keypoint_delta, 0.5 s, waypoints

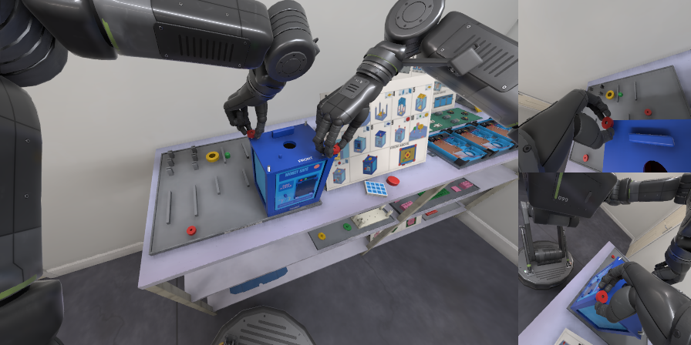R 160 248 306, 2 100 0, -89 2 -45, 26, tips 15 27 124, 24 67 126, 6 67 125, -10 41 65, -21 39 59. L -26 251 382, 2 100 1, 73 -1 -68, 21, tips 15 -29 124, 24 -65 125, 6 -66 125, -10 -41 57, -22 -42 51. Base. Head 12 38. Camera 472, -2 73 69, 100 3 0

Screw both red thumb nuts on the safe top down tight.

R500500501483501487522501515t502517496i498488497m500490497r500500497l500500498 L499500500482500510517500486t505460481i497520492m499518492r500501504l501501505 B500500500
